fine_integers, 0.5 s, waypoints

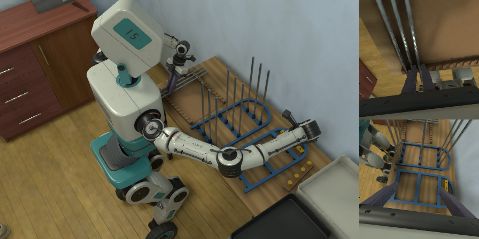R 476 -444 958, 2 54 -84, 100 -4 -1, 128. L 354 223 771, -42 -2 -91, 5 -100 0, 15. Base. Camera -246 -1008 2189, 29 56 -78, 84 -54 -8
47636,-44374,95769,-19385,-18544,-5687,12800,35388,22324,77137,30581,751,-6753,1493,0,0,0

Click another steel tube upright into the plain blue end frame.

47641,-44374,95768,-19385,-18543,-5687,12800,35407,22307,74515,30585,744,-6734,1493,3,6,1
